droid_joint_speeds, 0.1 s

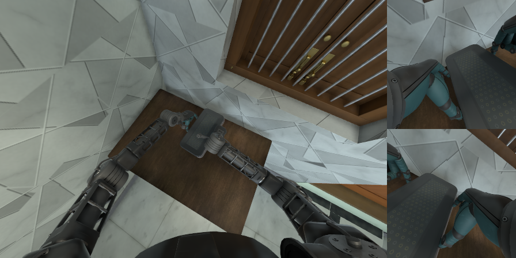R joints 10 26 -46 106 -13 -89 87, 456 -164 849, 4 3 -100, 78 -63 1, 66, tips 15 -11 123, 16 97 126, 7 43 74, -10 40 66. L joints 39 14 -60 65 57 -42 2, 556 -35 830, -19 -24 -95, -79 61 1, 66, tips 11 10 122, 15 -100 125, 7 -44 74, -10 -41 66. Torso joints 466. Base. Head -6 69. Camera 216 -6 1605, 36 -4 -93, -10 -99 0

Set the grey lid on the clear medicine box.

[-0.03, 0.01, -0.03, 0.00, -0.06, 0.01, 0.03, 0.34, 0.002, -0.009, 0.000, 0.000, 0.000, 0.000, 0.000, 0.000, 0.000, 0.000, 0.000, 0.000, -0.04, 0.02, 0.01, 0.03, 0.06, 0.06, -0.09, 0.46, 0.000, 0.000, 0.000, 0.000, 0.000, 0.000, 0.000, 0.000, 0.000, 0.000, 0.000, 0.000, 0.000, 0.000, 0.000, 0.00, 0.00, 0.00]
